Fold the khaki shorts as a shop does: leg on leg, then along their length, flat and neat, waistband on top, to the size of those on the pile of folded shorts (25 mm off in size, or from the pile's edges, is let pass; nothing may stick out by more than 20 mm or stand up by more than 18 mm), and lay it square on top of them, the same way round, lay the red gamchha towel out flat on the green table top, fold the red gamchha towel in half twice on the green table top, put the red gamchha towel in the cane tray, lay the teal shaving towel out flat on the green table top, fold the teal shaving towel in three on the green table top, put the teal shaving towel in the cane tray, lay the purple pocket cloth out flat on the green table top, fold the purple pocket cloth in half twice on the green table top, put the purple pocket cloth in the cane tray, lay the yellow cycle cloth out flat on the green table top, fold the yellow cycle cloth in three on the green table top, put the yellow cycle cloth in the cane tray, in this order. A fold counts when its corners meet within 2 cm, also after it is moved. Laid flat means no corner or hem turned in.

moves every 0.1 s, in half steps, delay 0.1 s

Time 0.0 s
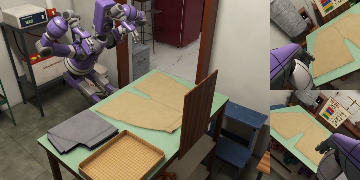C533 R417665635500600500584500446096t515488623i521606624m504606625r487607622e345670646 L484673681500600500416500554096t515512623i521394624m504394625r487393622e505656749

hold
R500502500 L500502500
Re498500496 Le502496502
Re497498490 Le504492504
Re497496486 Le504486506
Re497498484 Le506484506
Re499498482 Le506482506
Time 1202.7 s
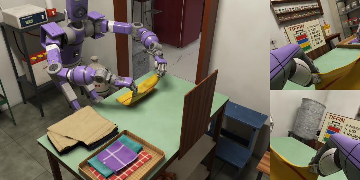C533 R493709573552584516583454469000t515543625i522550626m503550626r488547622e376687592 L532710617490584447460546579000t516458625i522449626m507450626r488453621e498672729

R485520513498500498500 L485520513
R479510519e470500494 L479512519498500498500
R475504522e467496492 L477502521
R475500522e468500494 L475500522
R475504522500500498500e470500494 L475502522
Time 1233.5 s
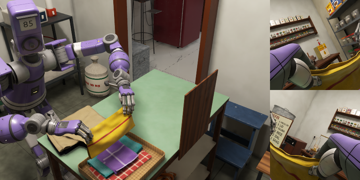C533 R446688451568574503573434479000t515538625i522552626m504553626r488547622e324683459 L484688493505574433471566570000t515464625i522450626m504448626r487453621e460652613

R532506470496500496500 L530506470496500494500
R532508472496500494500e530490502 L532508472494500494500
R532510470496500494500 L532510472494500494500
R534512470494500494500 L534514472494498494500
R532518470494502494500m501487493 L532516472494498494500
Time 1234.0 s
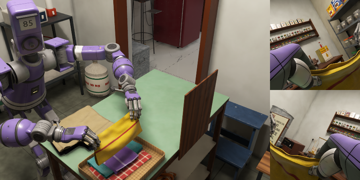C533 R455690443571571500570431483000t515538625i522552626m504553626r488547622e332681460 L492690485509570429475570567000t515464625i522450626m504448626r487453621e461665605

R530518470494502492500 L532518472494500494500
R532518472494500492500 L533520474496500494500
R532520472494500494500 L533522474496500494500
R531522474494500494500 L531520474494498492500
R529524474494500494500 L529524474494498492500
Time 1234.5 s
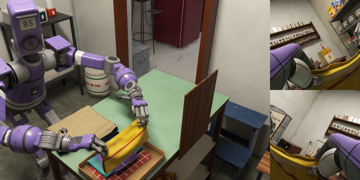C533 R463694436575567497566426486000t516538625i522552626m507553626r488547622e343689465 L500695478512567426478574564000t515464625i522450626m504448626r487453621e458681595

R527526476494500492500 L529524476494500492500
R527528476494500492500 L527528476494500494500
R527534476494500492500 L527534478494500494500
R523536479492502492500 L523536481494498492500
R517538485492502494500 L517538485494498492500
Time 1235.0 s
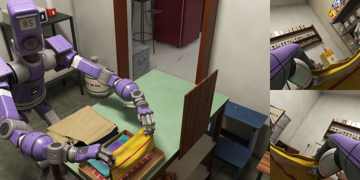C533 R470702430579561494561421490000t516538625i522552626m507553626r488547622e357695475 L508702472516562423483579559000t515464625i522450626m504448626r487453621e451691580

R513542489 L511542487
R510540493498500498500 L508540492
R506536496 L504536496500500498500
R502526498 L502526498
R500514500
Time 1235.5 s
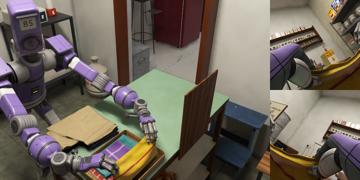C533 R472711428580560492559420491000t516538625i522553626m507553626r488547622e366692480 L509712470518560422485580558000t515464625i522450626m504448626r487453621e446691570

L502504500
hold
L500500500
hold
hold
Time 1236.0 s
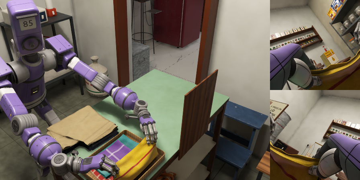C533 R472712428580560492559420491000t516538625i522553626m507553626r488547622e366692480 L509712470518560422485580558000t515464625i522450626m504448626r487453621e445691569

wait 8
R498504500 L498504500500500502500
R498508502502500502500 L498508502
R494512502502500504500 L496512504504500504500
R492512506504500506500 L494510506504500504500
R488512509504500506500 L491510511506500506500
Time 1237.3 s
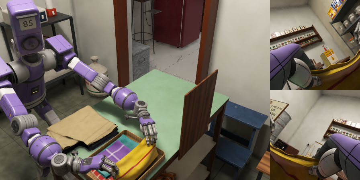C533 R471714428579561493561421490000t516538625i522553626m507553626r488547622e364695479 L509714470517561423483579559000t515464625i522450626m504448626r487453621e446693571

R489508511506500506500 L487510513506500508500
R487508511506500508500 L487508513506500508500
R487508513506500508500 L487508511504500508500
R487508511506500508500 L487506511506500508500
R487510511508500508500e471502482 L487508511506502508500
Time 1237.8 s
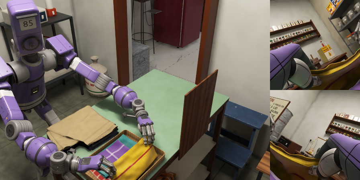C533 R468716431575566496565426486000t516538625i522552626m507553626r488547622e356700477 L505716473513566426478575563000t515464625i522450626m504448626r487453621e448697580

R487508513508498508500 L489508511506502508500
R487508511506498508500 L487510511506500508500
R489508511506500508500 L489508511506500508500
R489510511506500508500 L489510511508500508500
R489512511507500510500 L488510509509500510500
